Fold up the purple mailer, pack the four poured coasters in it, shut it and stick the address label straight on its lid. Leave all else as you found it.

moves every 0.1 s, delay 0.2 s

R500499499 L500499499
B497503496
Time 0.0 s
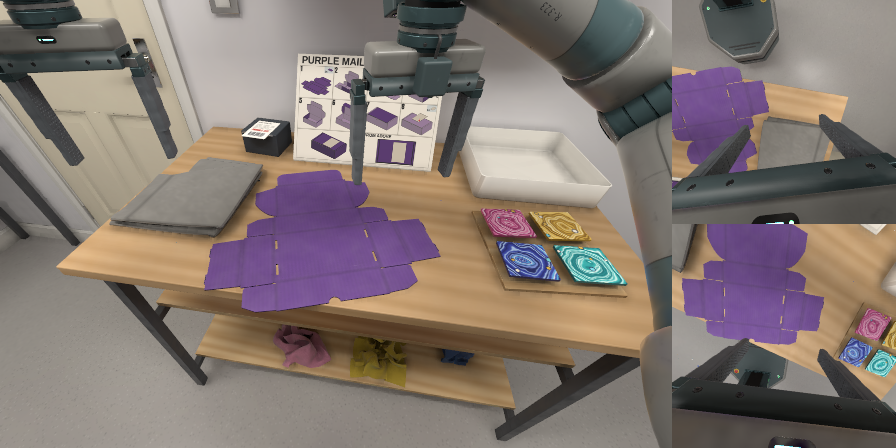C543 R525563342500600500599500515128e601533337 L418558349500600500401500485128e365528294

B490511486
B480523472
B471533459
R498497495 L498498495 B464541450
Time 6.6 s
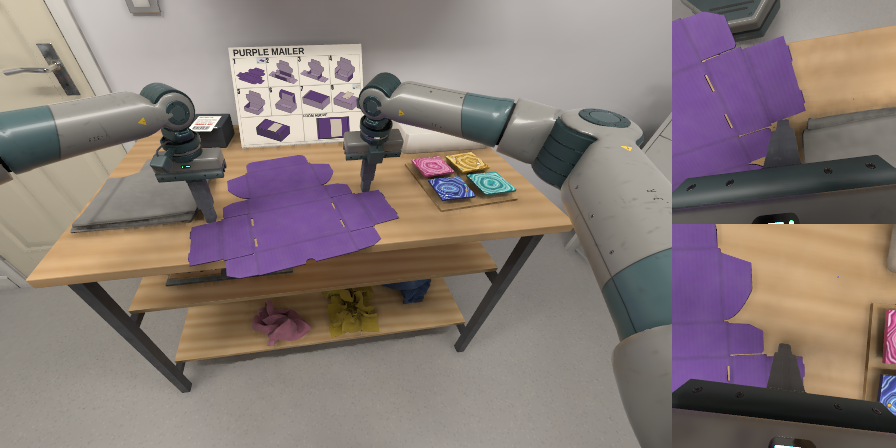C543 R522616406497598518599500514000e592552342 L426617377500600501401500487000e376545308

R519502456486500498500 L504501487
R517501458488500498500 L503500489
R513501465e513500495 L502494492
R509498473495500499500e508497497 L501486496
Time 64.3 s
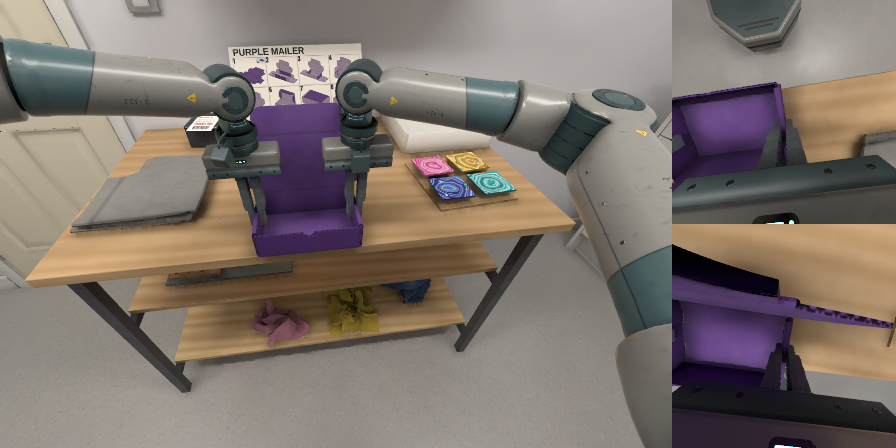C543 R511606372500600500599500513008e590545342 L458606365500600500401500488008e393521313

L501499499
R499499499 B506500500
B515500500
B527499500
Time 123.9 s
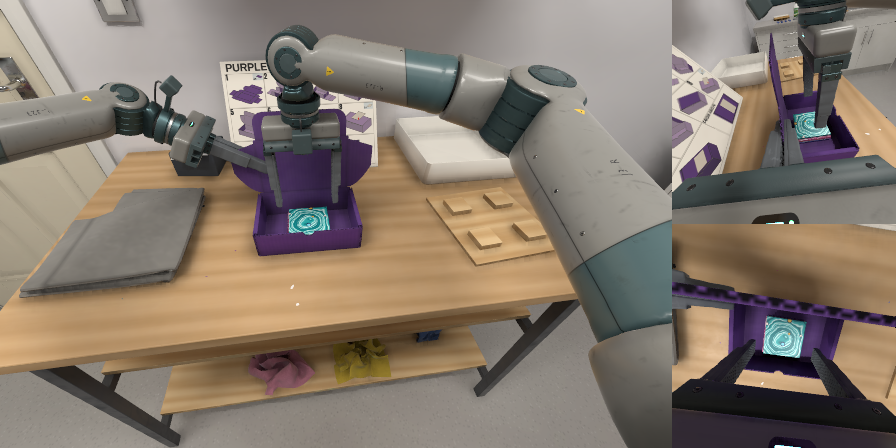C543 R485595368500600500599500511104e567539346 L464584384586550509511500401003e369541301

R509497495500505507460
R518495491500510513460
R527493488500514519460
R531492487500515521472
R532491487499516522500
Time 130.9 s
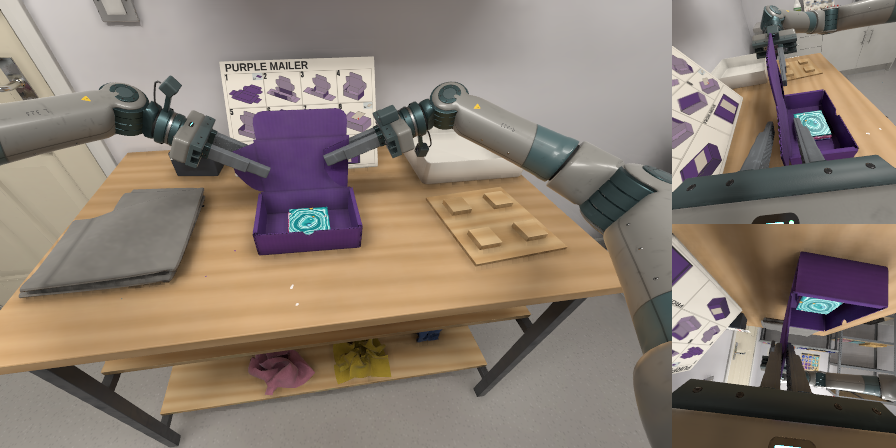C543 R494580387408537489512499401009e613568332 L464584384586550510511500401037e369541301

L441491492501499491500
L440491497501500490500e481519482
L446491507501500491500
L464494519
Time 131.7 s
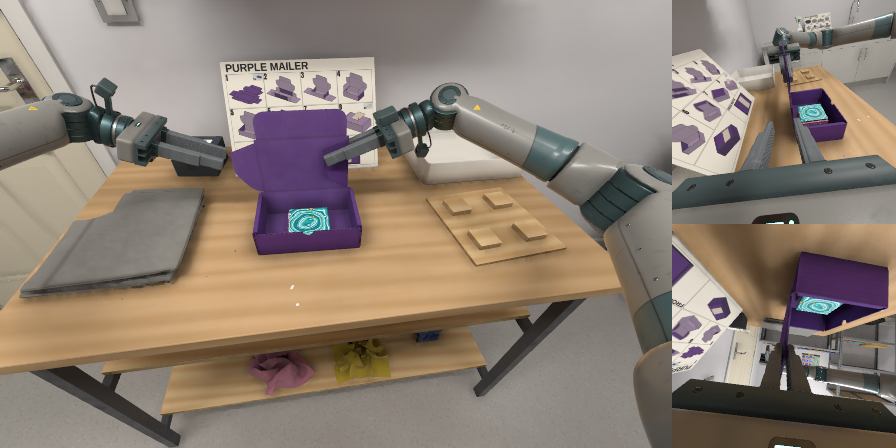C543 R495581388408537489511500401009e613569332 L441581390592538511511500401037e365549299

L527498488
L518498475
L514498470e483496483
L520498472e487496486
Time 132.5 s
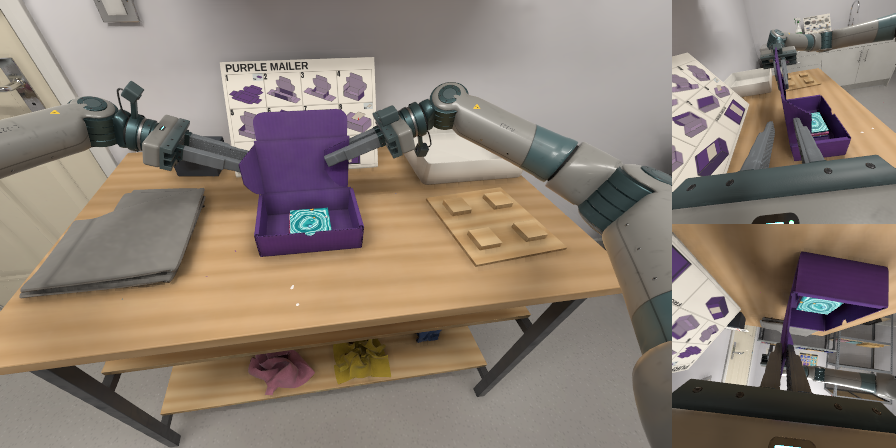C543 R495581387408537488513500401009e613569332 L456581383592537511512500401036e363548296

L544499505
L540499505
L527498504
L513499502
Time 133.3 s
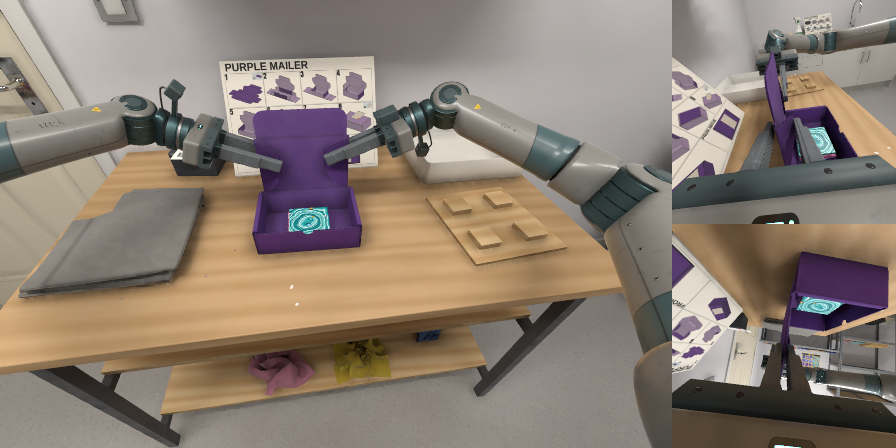C543 R495580388408537490511500401009e613568332 L471580385592537510511500401037e369547302

hold
L500499499500500500463
hold
hold
hold
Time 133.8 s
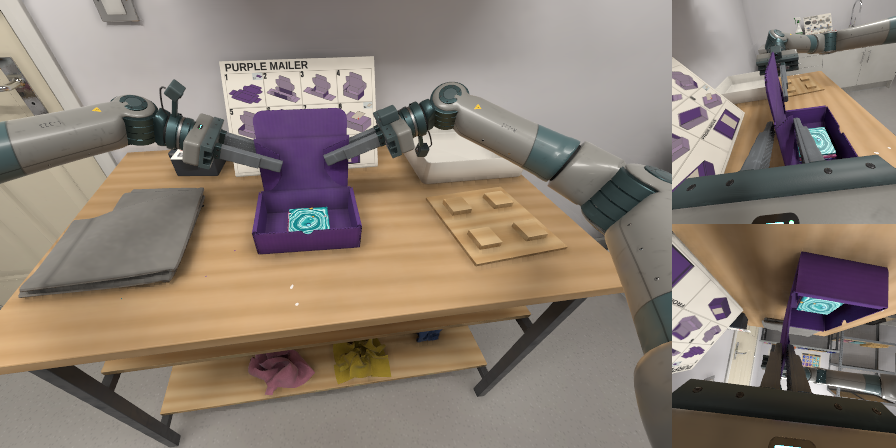C543 R494580387408537489512500401009e613568332 L471580385592537511511500401011e369547302

hold
hold
R500499500500501500533
hold
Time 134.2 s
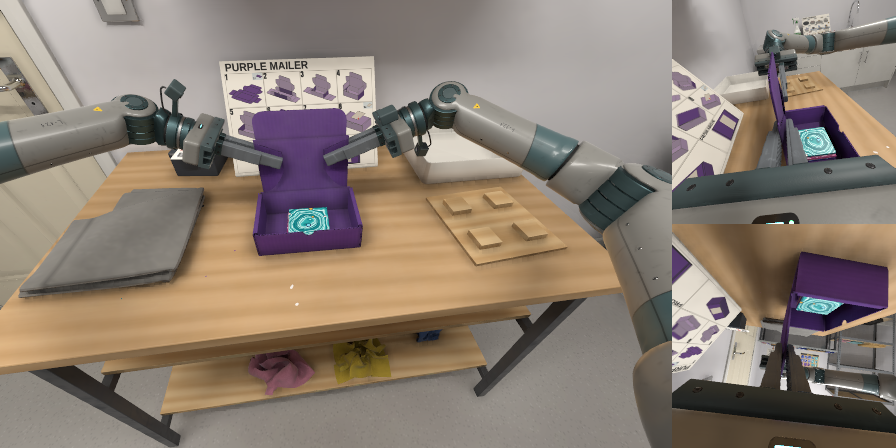C543 R494580387408537488512500401009e613568332 L471580384592537509510500401009e369547303

hold
R500499499
R511499500
R531498501
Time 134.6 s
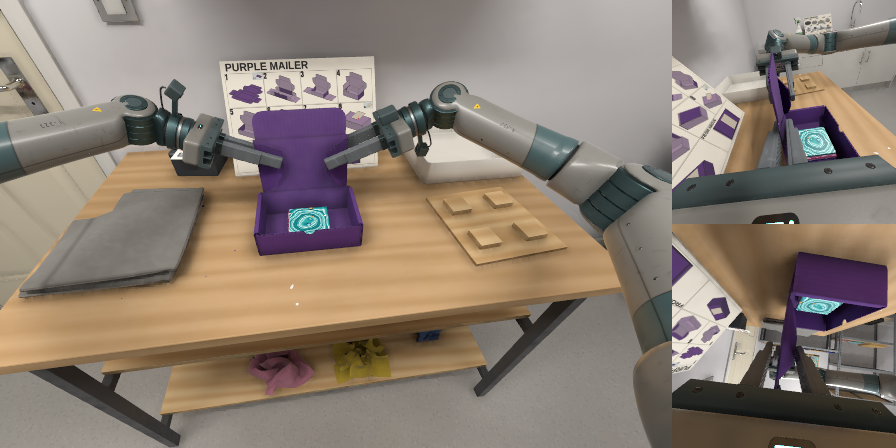C543 R494580387408537489512499401042e613568332 L471580385592537510511499401009e369547302

R550495505
R563489509501501498500
R554479516501500494500
R532467526502500488500
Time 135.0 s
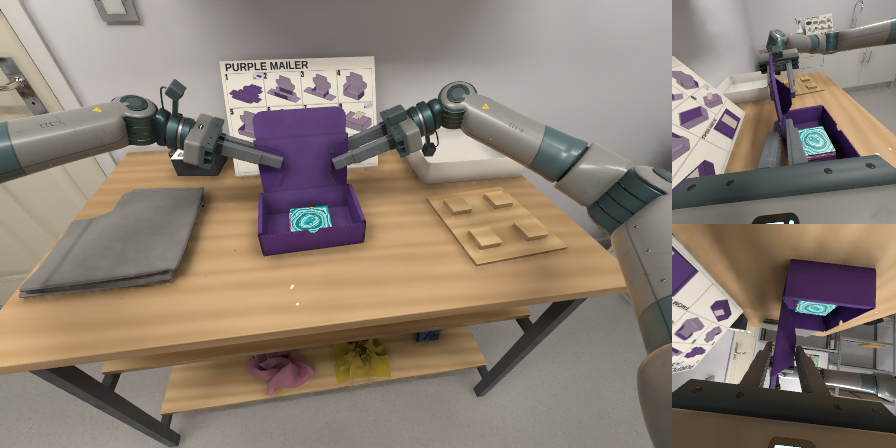C543 R503580388408537489511500401042e619568328 L471580385592537511512500401009e369547302

R505459532501500483500e462448526 Le503500503
R481456532500500482500e445441534 L499499499
R462458522498500484500e439447532
R447465509496500489500e440460527
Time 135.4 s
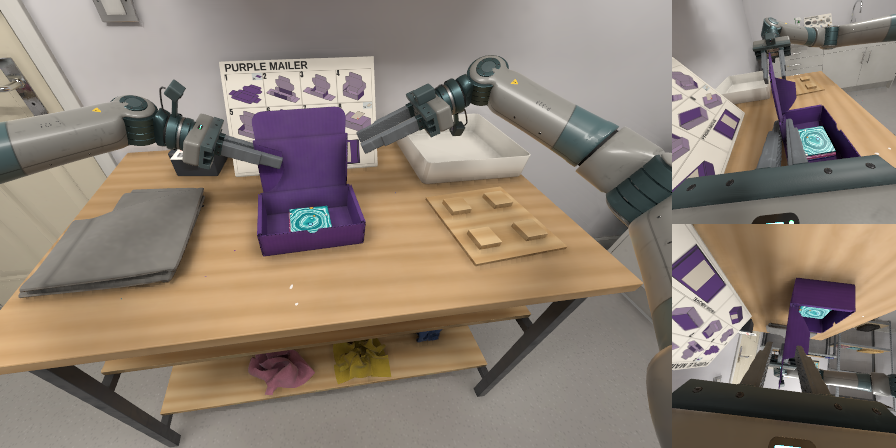C543 R513571396413547490511500401042e612556333 L471580385592537511512500401009e369547302

R438472497495500493500
R433477489494500497500
R440482483493500498500
R456489477492501499500
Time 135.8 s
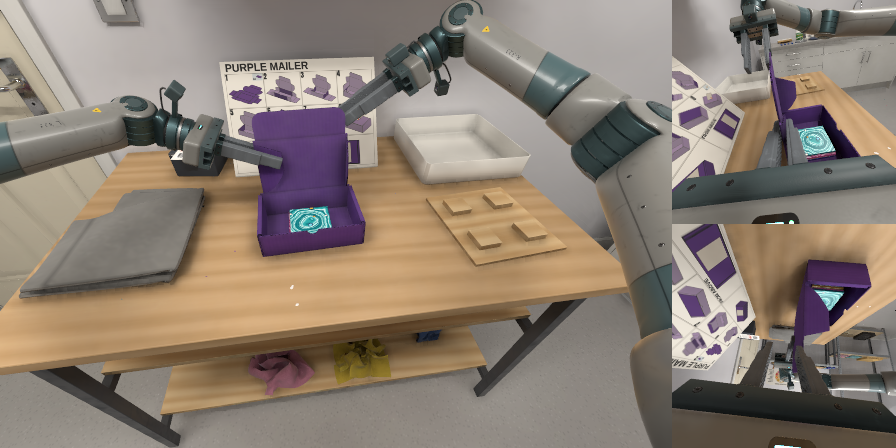C543 R498561400419557487512494401042e596545340 L471580385592538511512500401009e369547302

R474497473489501499500
R488504470486500499500
R496511470483500498500
R499518471481499498500
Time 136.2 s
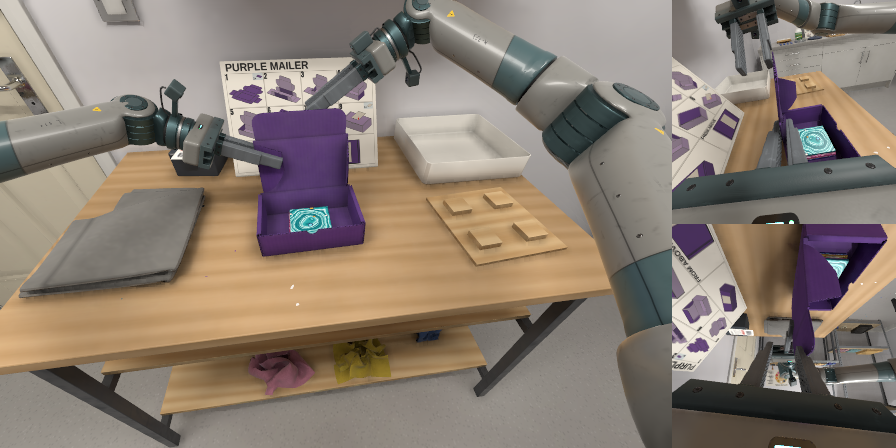C543 R485558394420557482511485402041e591544342 L471580384592537510510500401009e369547302

R499523475479500498500
R499527481478500498500
R499528486477500498500
R498529491477500498500
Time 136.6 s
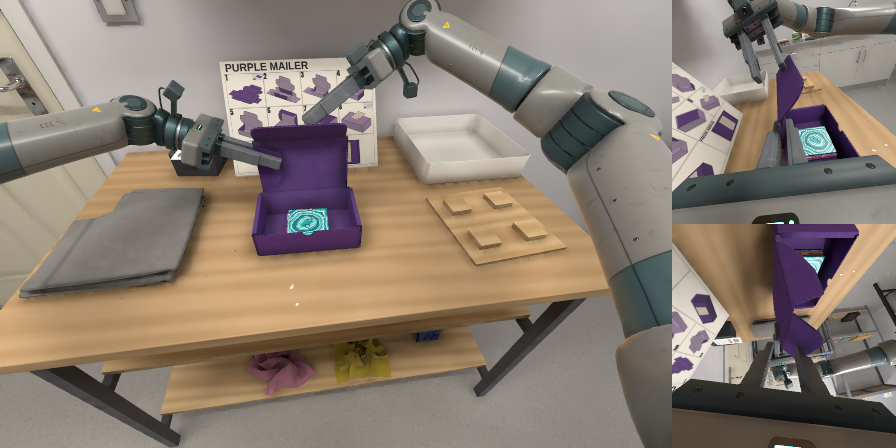C543 R485562387421554471510465407041e591548342 L471580384592537509509501400009e369547303

R500526495482499497500
R501519497488499498500
hold
hold
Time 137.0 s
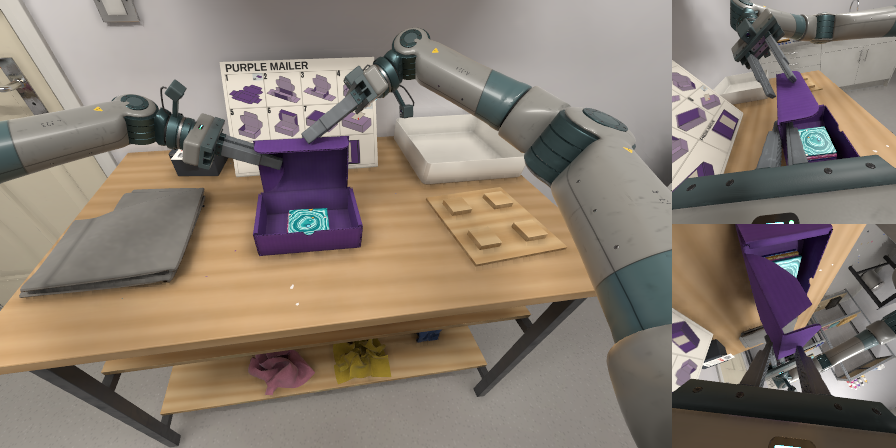C543 R485570384422547460509445417042e587553344 L471580384592538509510500400009e370547303

hold
hold
L500499501500498499527
hold
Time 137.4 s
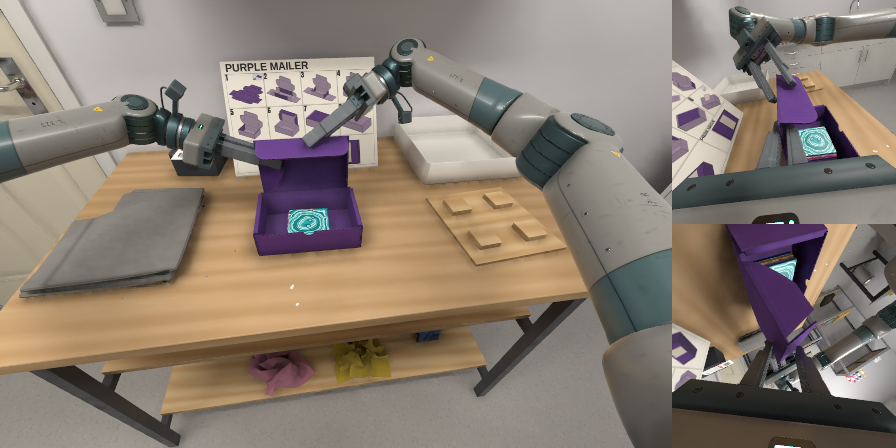C543 R485571384422546458510442419042e586554344 L471580384592538509510500400009e370547303

hold
hold
L497499499
L479498495
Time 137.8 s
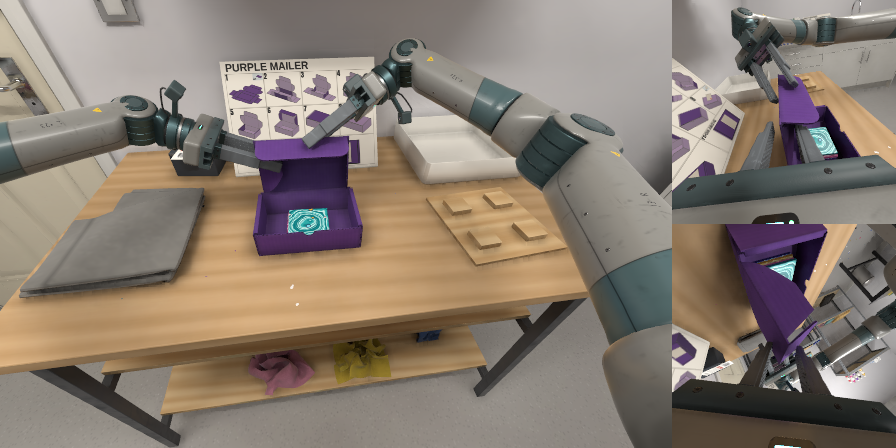C543 R485571384422546458510442419042e586554344 L471580385592537511511500401036e369547302

L459497491
L441498492498500501500
L438502497495501502500e488501488
L453515512489501504500e511502512
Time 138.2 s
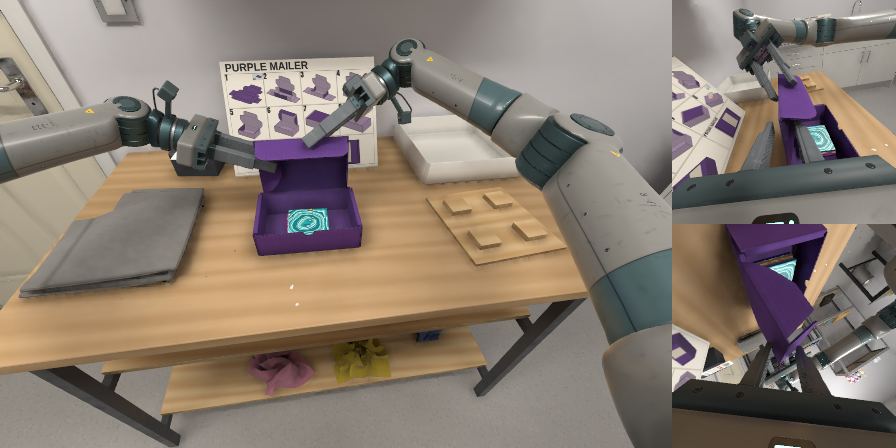C543 R485571384422546458510442419042e586554344 L465580383592537511512500401036e364548298

R501502500 L473530527483502506500e537505534
L496542537479502508500
L512549539479502508500
L532548528484501507500
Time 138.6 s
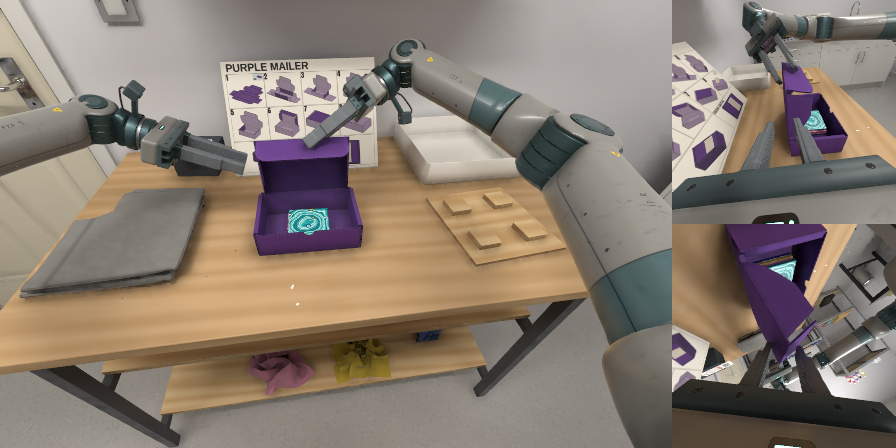C543 R485571384422546457510442419042e586554344 L450585388591541505511489401036e371549304

R501502498502500500500 L548545515
R502503491509500500500 L560541504495500503500
R502504484516501501500e530498490 L564537497e529516516
R503506479522501502500 L560530493
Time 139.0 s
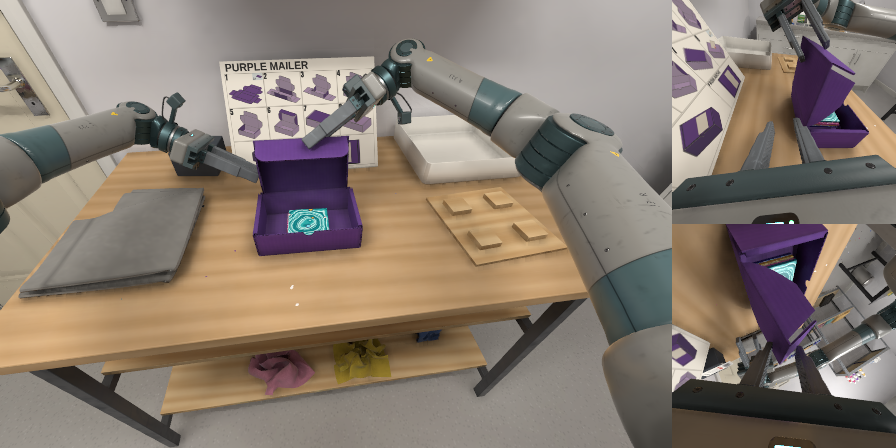C543 R485572384422546458510442419042e587554343 L459600396588547497510473404036e387555315

R504508476525500503500 L552522491
R504510475526500503500 L535513492
R504511475527499503500 L519506494
R504513476527499503500
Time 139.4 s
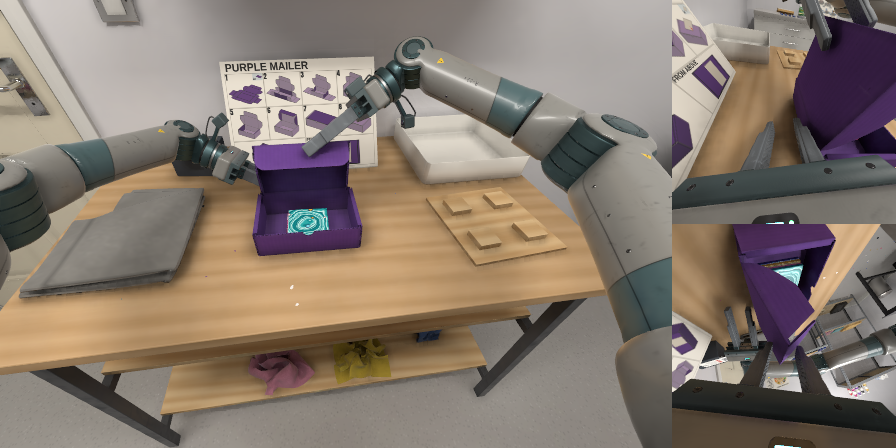C543 R485573378421553469510461408042e600553339 L477609395588548496511472405036e392558318

R504514476527499502500
R504516477527499502500
R504517478526499502500
R504518480526500503500e528503483
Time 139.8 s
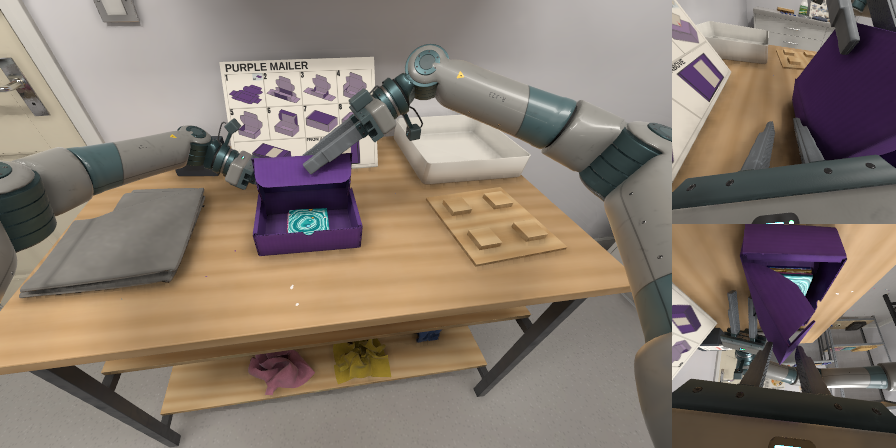C543 R486576371419557485511488401042e611555334 L480610394588548496511472405036e392558318

R504519481526500503500
R503521483526500503500
R503522484526499503500
R503522486526499502500
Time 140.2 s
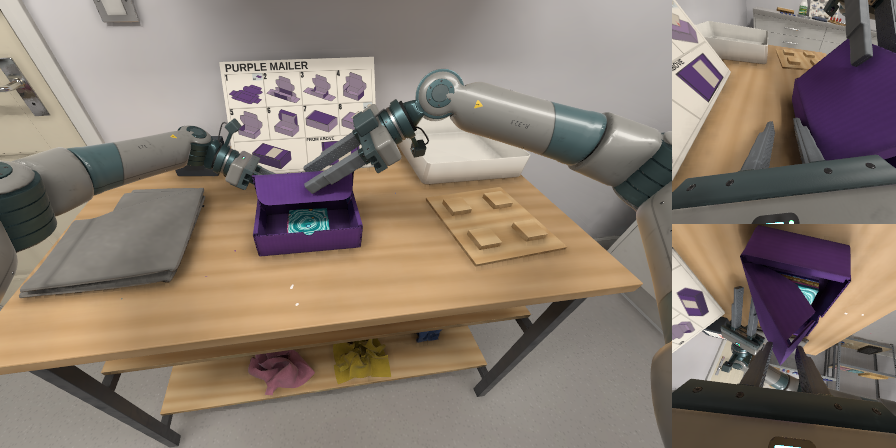C543 R487582365417556500510516402042e619555329 L480610394588548496511472405036e392558318

R502522487526499502500
R502522488525500502500
R501520489523500502500
R501514492516499502500
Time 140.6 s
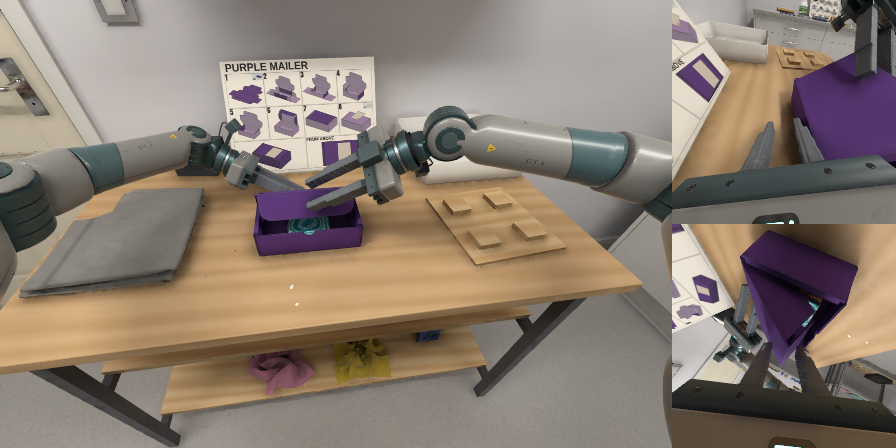C543 R487588362416552515510542410042e625558324 L480610394588548496511472405036e392558318

hold
R500503497
hold
R500500498501500500500
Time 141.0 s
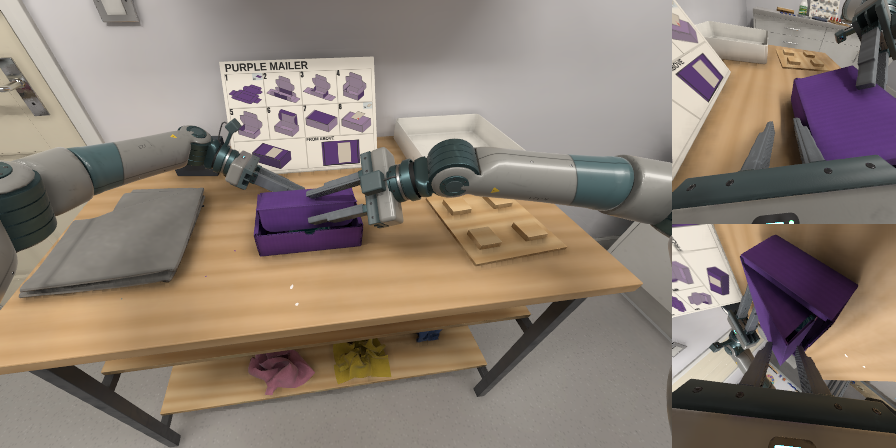C543 R487593359415547523509556418042e627562322 L480610394588548496511472405036e392558318

hold
hold
hold
R500499496493500498507
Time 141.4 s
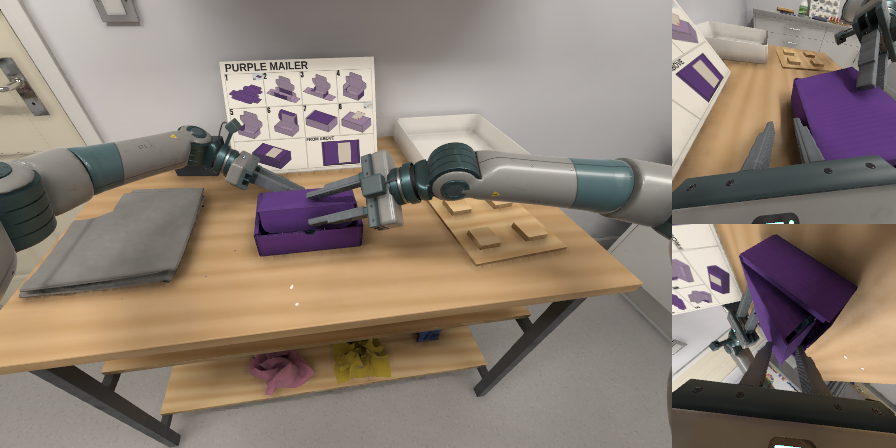C543 R488593359415546523509557418043e627562322 L480610394588548496511472405036e392558318

R501499493485500498500
R501500491479500497500
R501503490476500497500e491491507 L497498499
R500509490478500497500e491497507 L483488502
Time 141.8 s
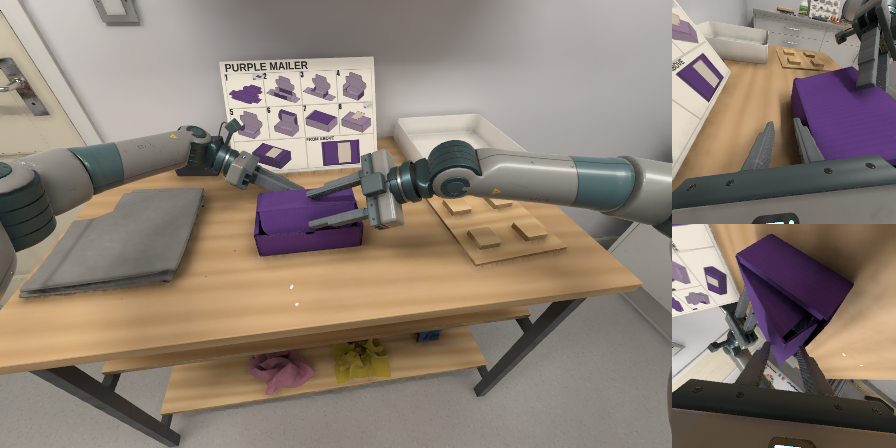C543 R488593358415549519510550414050e627560323 L480610394588548496511472405036e392558318

R500515490482500497500e492503506 L467477505
R500520492488500498500e494508504 L452470503
R500521494e497509502 L444468498
R499516496 L440469493
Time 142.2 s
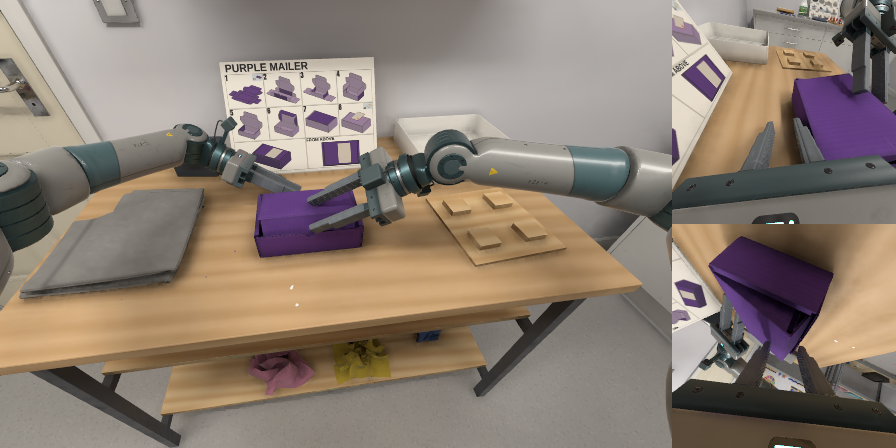C543 R488596356416554508511530405050e625560324 L474607395588548496511472405036e390556317

L439470489
L441471482502500500500
L444472475504500500500e461483472
L450472465506500500500e453482463
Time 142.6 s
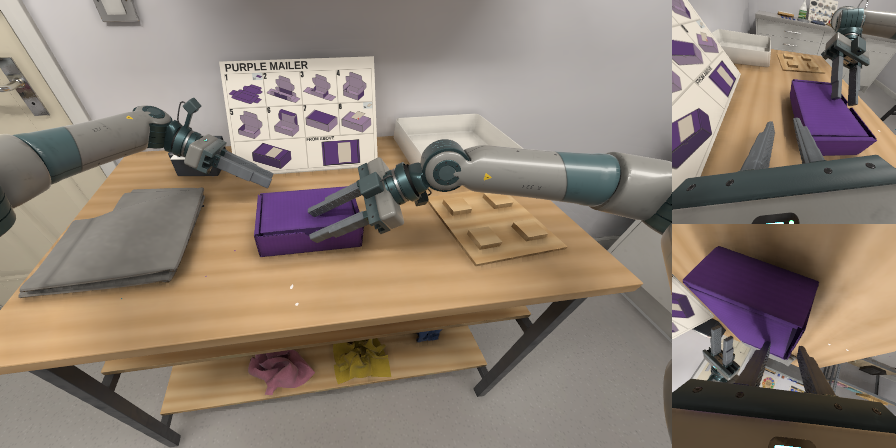C543 R488600355417555506511526404050e625561324 L456597394588548496511472405036e380551312

L455474458507501501500
L459474453509501501500
L463476453509501501500
L473482463507500501500
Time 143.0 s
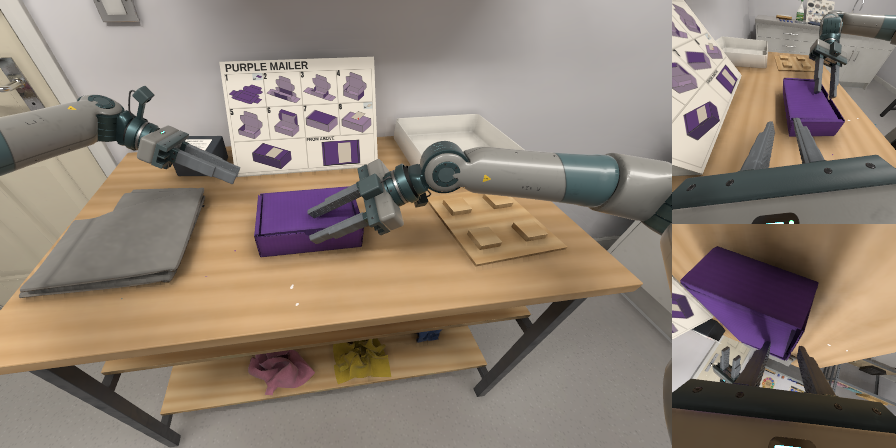C543 R488600355417555506511526404050e625561324 L441589384587549500512479403036e365545298

hold
hold
hold
L501498499500501500500
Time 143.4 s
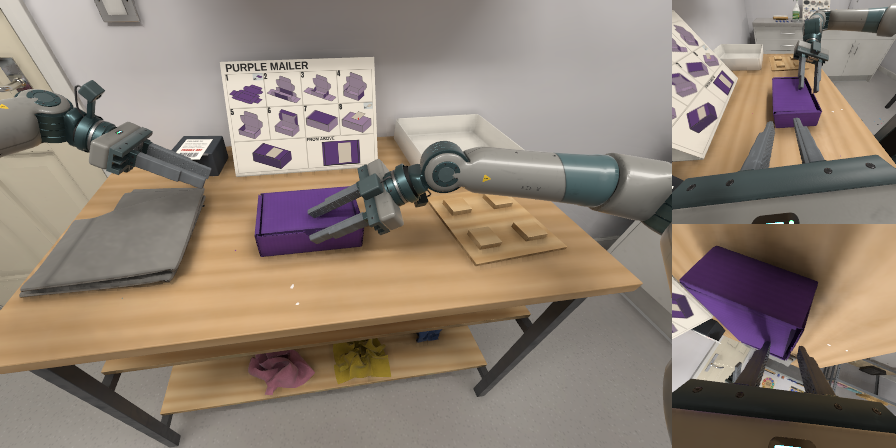C543 R488600355417555506511526404050e625561325 L433584374587550504512486402036e356543288

R501500499
hold
R502497499 L499499499501500500528
R506480498499500500500 L494499503508500501500
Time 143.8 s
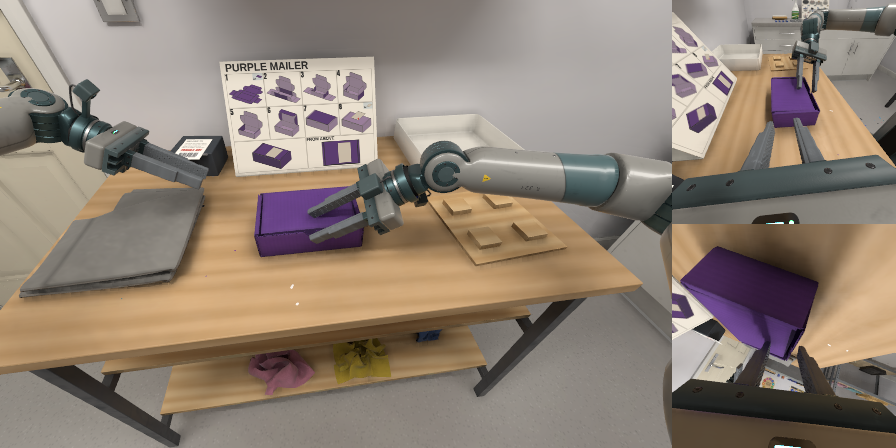C543 R488600355417555506511526404050e625561324 L433584373587550503511486402036e356543288

R513461497498500500500 L489500507515500503500
R528451500496500500500 L484499510521500504500
R543454505494500501500 L482499511524499505500e489503486
R553468517490500501500 L481498512526499505500e488504484
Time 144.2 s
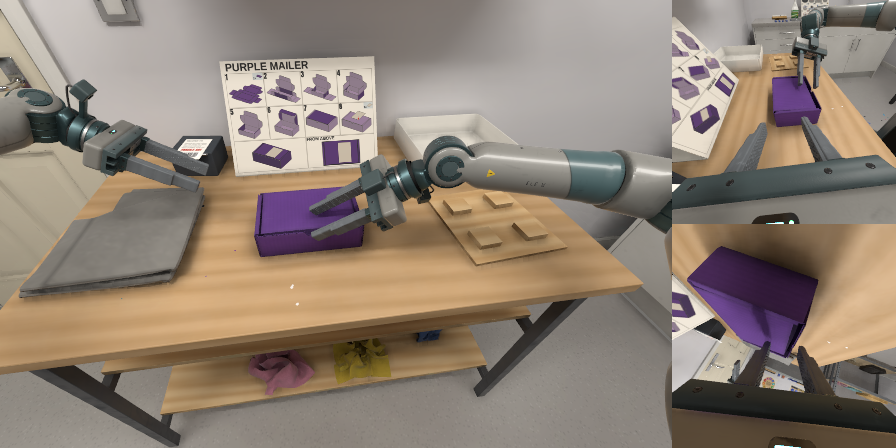C543 R490594355417555505511525404050e628558322 L431584375586550507511495401064e354544286

R557480529487499502500 L481498513526499505500e488506483
R557490538485499502500 L481498513526500505500e489508484
R556495544484499502500 L480498513526500505500
R555497545484499502500 L481497513526500504500
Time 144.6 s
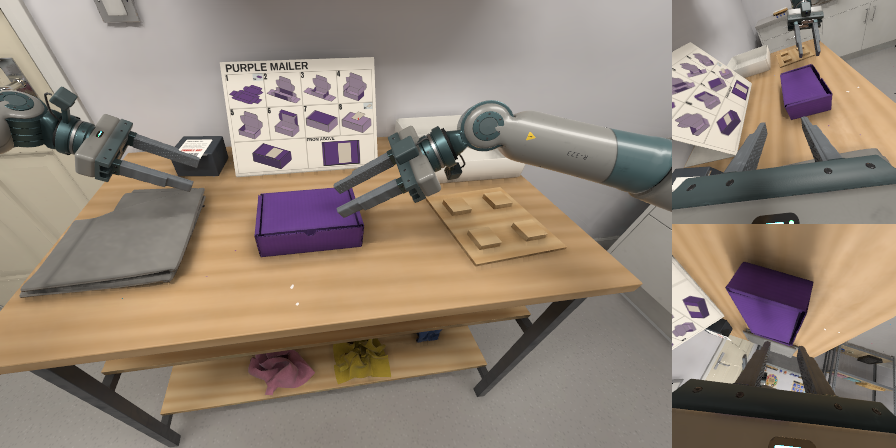C543 R506585361416555500510515402050e635558316 L425584379583551521512522403064e350545280

R555498546484500502500 L480497512526499504500
R555499546484500502500 L481496512526499504500
R552499545484500501500 L480497512526499505500
R539499533488500501500 L480496512526499505500
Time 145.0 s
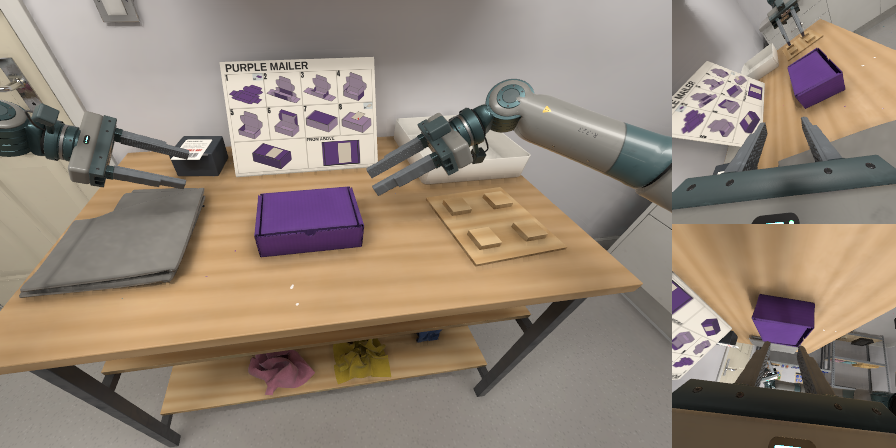C543 R523584374415552490511498401050e634561317 L419583383581547535510548413064e346549275

L480496512526499505500
R509500507 L481496512526500505500
L481496512526500505500e496519491
L480497514526500504500
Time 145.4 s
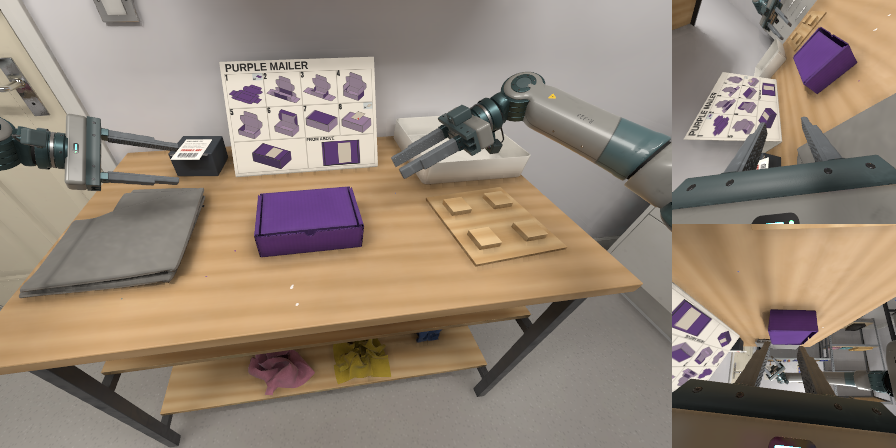C543 R534584384414549483511486402050e630562320 L413583387579539547507570429064e344555270

L481498516526499504500
L481500519526499504500
L481503524525499504500
L484511536520499504500
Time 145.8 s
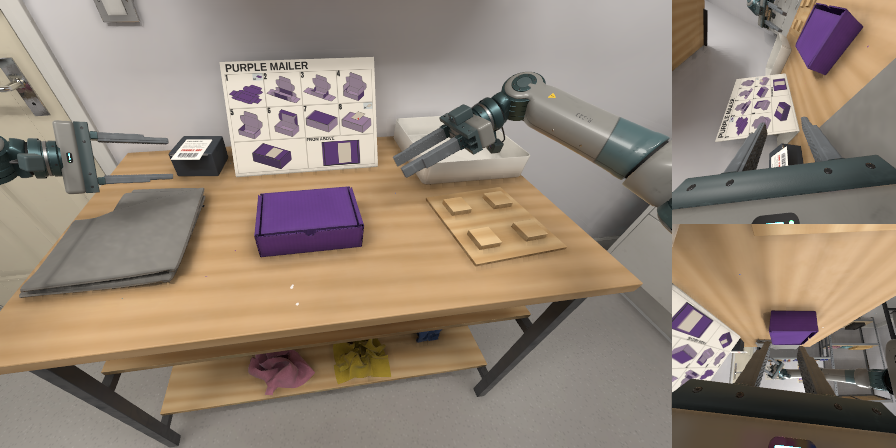C543 R535584385415549483511486402050e630562320 L407582392577529557504587451064e343562269

L489519544514499503500
L495518538508499501500
L498513523
hold
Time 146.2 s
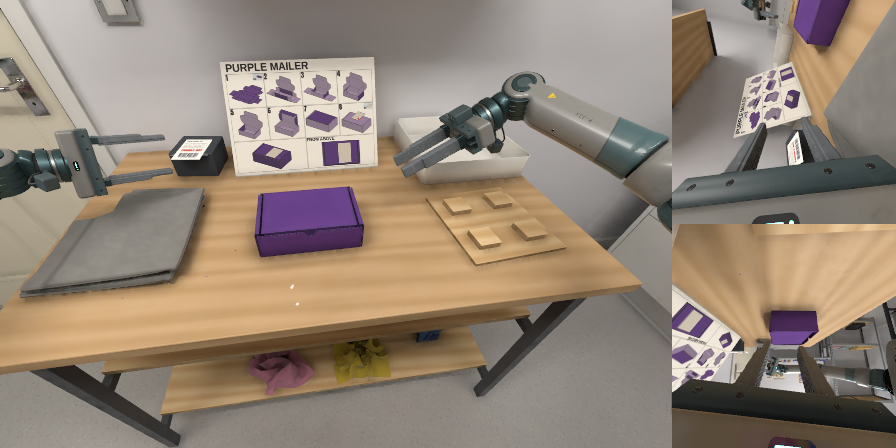C543 R535584385415549483511486402050e630562320 L403585403576519562500595470064e349571277

hold
hold
L501499500
hold
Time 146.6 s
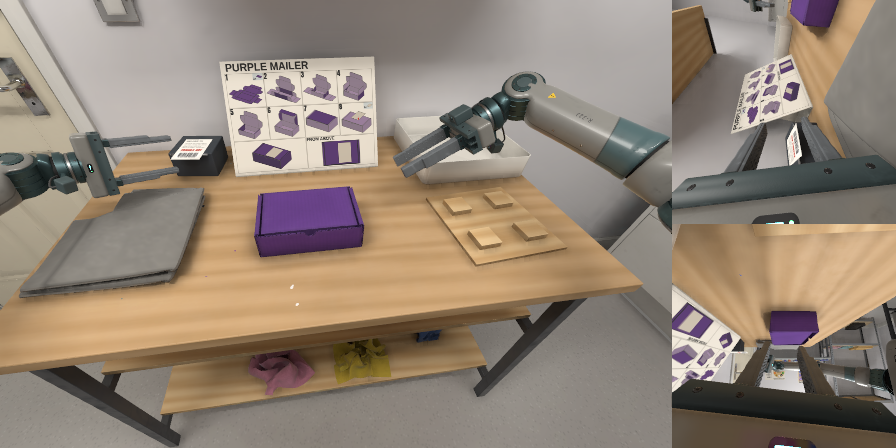C543 R535584385415549483511486402050e630562320 L402588406576518563501596472064e350572279

hold
hold
L501498500
hold
hold
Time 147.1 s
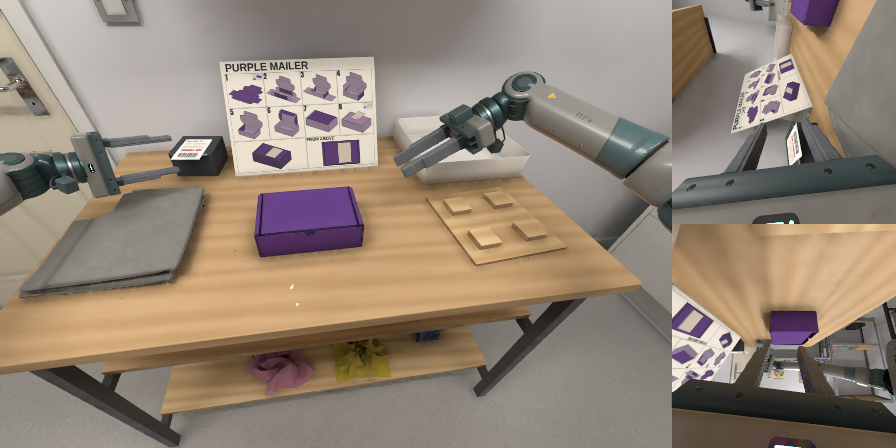C543 R535584385415549483511486402050e630562320 L402588407576518563501596472064e350572279

hold
hold
L501506506500500500472
L502514513
L503520519500499500500
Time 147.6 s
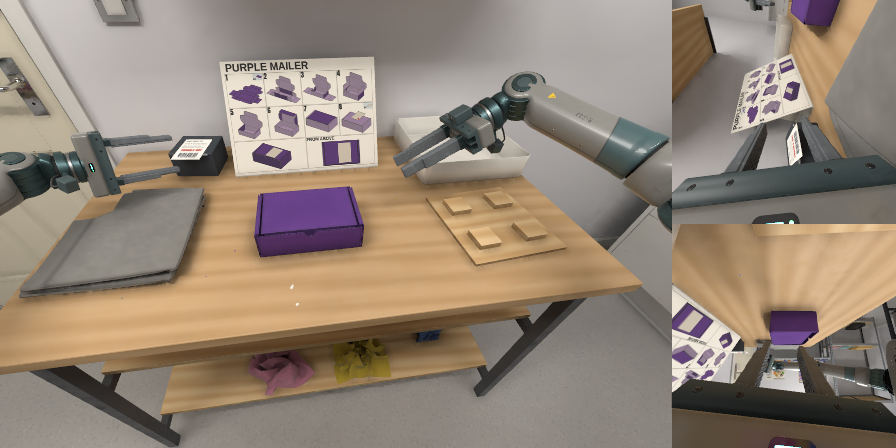C543 R535584385415549483511486402050e630562320 L402588407576518563501596472053e351573279

L502520521e519510523
L502514520e518505521
L500508518
L500502517501499501500
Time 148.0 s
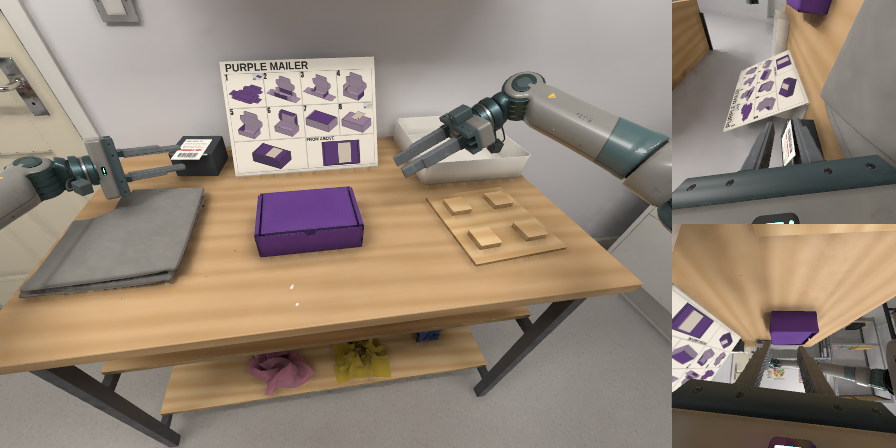C543 R535584385415549483511486402050e630562320 L403594413575518563501596472036e355576285

L500500516
L500499512
hold
hold
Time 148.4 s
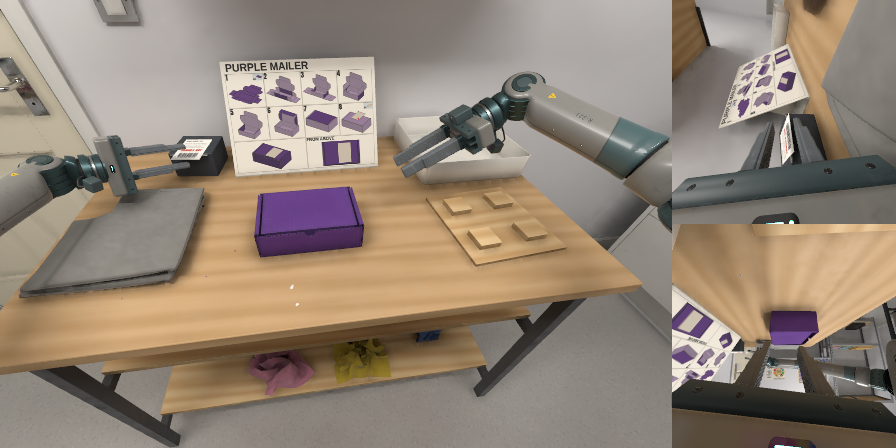C543 R535584385415549483511486402050e630562320 L403595419575518564501596473036e360576290

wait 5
L500499498
hold
hold
hold
L500499499500500500464
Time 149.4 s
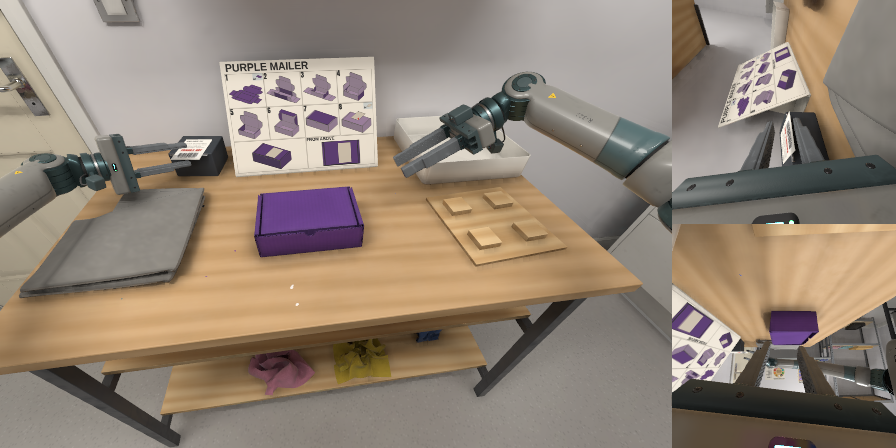C543 R535584385415549483511486402050e630562320 L403595419575518564501596473036e360576291

hold
hold
hold
L500495500
